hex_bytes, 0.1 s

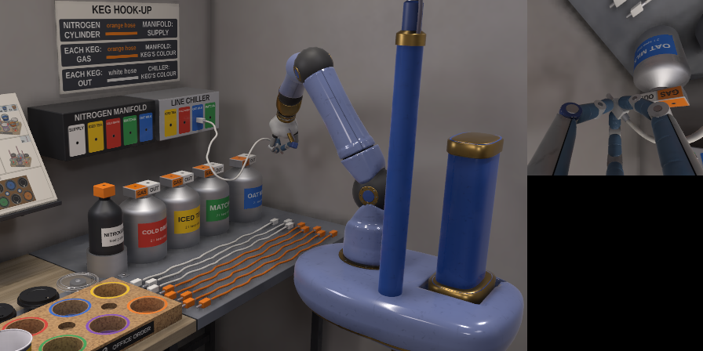R 63 445 2037, -9 78 62, -98 -19 9, 11, tips 0 -11 144, 14 6 145, -12 6 145. Base. Camera 702, 1 26 97, 100 -2 0

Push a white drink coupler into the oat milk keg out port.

7C884A7BD7C382692CFFF800800800800800800800800800800800800
